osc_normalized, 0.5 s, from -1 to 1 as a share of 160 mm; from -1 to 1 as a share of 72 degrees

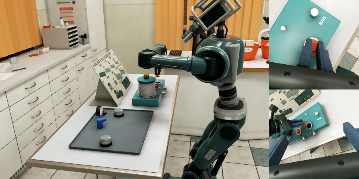R 286 -316 333, 67 32 -67, 4 -92 -39, 110. L 426 -127 134, 24 -42 -88, -87 -49 0, 10. Base. Camera -91 1487 659, 37 -86 -35, -92 -38 -4

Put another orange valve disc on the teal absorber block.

[0.000, 0.000, 0.000, 0.000, 0.000, 0.000, -1.00, -0.015, -0.019, -0.144, 0.003, 0.000, 0.007, 0.99, 0.000, 0.000, 0.000]
